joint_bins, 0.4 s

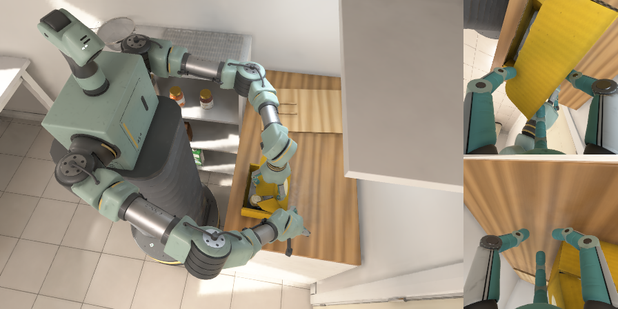R joints 88 24 -128 72 107 -30 -99, 641 -134 57, 32 31 -90, -87 47 -15, 44, tips 0 -30 147, 26 15 146, -26 15 147. L joints 83 2 -82 75 118 -116 -10, 533 -52 210, 3 0 -100, 51 86 2, 86, tips 0 50 146, 46 -26 148, -44 -25 147. Torso joints 495. Base. Camera 477 -448 1099, -10 48 -87, 99 17 -2

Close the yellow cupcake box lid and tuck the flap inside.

128 128 128 128 128 128 128 79 128 128 128 128 128 128 128 128 128 126 129 127 133 126 130 130 128 128 127 129 127 127 128 128 128 128 128 128 128 128
